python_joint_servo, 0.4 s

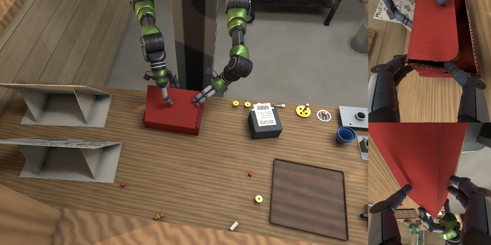R joints -24 -1 104 -2 -58 -151, 490 3 157, 0 32 -95, -100 -3 -1, 73, tips 0 -45 145, 12 46 146, -12 44 146. L joints 8 -6 96 30 -94 -40, 492 115 131, 54 -69 -48, -64 4 -76, 59, tips 0 38 145, 12 -39 147, -12 -38 147. Torso joints 828. Base. Camera 1139 217 1057, -49 -13 -86, -19 98 -4
right.servo_j([-0.420, -0.025, 1.807, -0.029, -1.016, -2.629])
right.gripper.move(0.073)
right.move_thumb(0.000, -0.045, 0.145)
right.move_index(0.012, 0.046, 0.146)
right.move_middle(-0.012, 0.044, 0.146)
left.servo_j([0.137, -0.105, 1.671, 0.528, -1.639, -0.698])
left.gripper.move(0.059)
left.move_thumb(0.000, 0.038, 0.145)
left.move_index(0.012, -0.039, 0.147)
left.move_middle(-0.012, -0.038, 0.147)
torso.move(0.828)
base.move(0.000, 0.000, 0.000)

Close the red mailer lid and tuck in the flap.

right.servo_j([-0.410, 0.048, 1.713, -0.032, -1.073, -2.644])
right.gripper.move(0.071)
right.move_index(0.012, 0.041, 0.147)
left.servo_j([0.136, -0.106, 1.678, 0.523, -1.650, -0.695])
left.gripper.move(0.044)
left.move_thumb(0.000, 0.030, 0.144)
left.move_index(0.012, -0.035, 0.147)
left.move_middle(-0.012, -0.030, 0.145)
